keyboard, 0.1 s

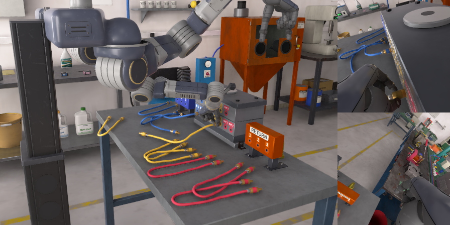R 325 88 1020, 1 100 1, 91 -1 41, 61, tips 15 -5 125, 15 98 126, 6 43 74, -10 40 66, -21 39 60. L 218 512 1432, 36 91 20, 49 0 -87, 3, tips 14 -37 124, 16 -64 127, 7 -45 63, -10 -43 56, -22 -42 51. Base. Camera 1445, 0 31 95, 100 0 0

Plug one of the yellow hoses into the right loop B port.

R> a2 f20 s13 i1 l1 x14 thumb 0 5 0 index 0 -5 0 L> z3 thumb 0 2 -1 index 0 -2 -1
